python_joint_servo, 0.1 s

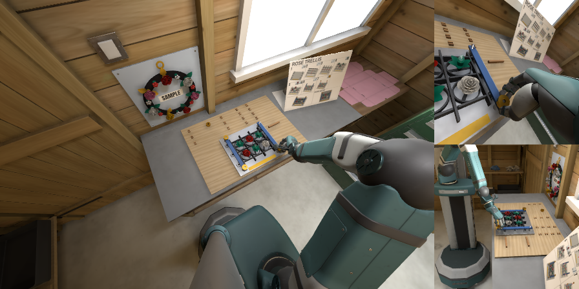R joints -43 38 119 -14 13, 437 377 870, -8 12 -99, 85 53 0, 20, tips 7 28 123, 25 62 125, 7 65 125. Torso joints 654. Base. Head 63 63. Camera -32 230 1585, 21 41 -89, 89 -45 0
arm.servo_j([-0.742, 0.655, 2.071, -0.242, 0.232])
arm.gripper.move(0.020)
arm.move_thumb(0.007, 0.028, 0.123)
arm.move_index(0.025, 0.062, 0.125)
arm.move_middle(0.007, 0.065, 0.125)
torso.move(0.654)
base.move(0.000, 0.000, 0.000)
head.move(1.099, 1.098)

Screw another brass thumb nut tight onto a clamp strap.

arm.servo_j([-0.738, 0.657, 2.070, -0.241, 0.232])
arm.gripper.move(0.025)
arm.move_thumb(0.006, 0.025, 0.123)
arm.move_index(0.025, 0.066, 0.125)
arm.move_middle(0.007, 0.069, 0.125)
